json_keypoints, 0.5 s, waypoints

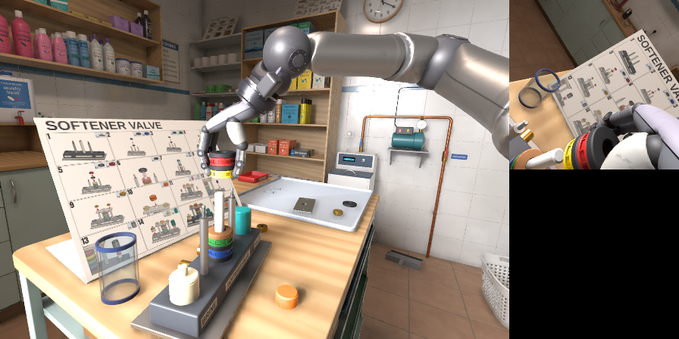R 480 -127 190, 0 0 -100, 98 22 0, 33, tips 13 14 104, 18 60 105, 4 61 105, -11 54 102. Base. Camera 229 191 271, 50 -84 -19, -86 -52 3
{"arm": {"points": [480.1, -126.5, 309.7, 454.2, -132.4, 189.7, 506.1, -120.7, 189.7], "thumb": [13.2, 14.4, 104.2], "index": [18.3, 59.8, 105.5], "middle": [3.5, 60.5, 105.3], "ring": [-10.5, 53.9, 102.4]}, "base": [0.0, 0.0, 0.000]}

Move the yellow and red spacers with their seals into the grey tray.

{"arm": {"points": [518.7, -279.5, 316.6, 499.7, -281.7, 196.6, 538.1, -277.2, 196.7], "thumb": [13.8, 25.8, 102.2], "index": [17.5, 51.8, 103.7], "middle": [3.7, 56.6, 104.2], "ring": [-10.5, 53.8, 102.4]}, "base": [-0.1, -0.1, 0.000]}
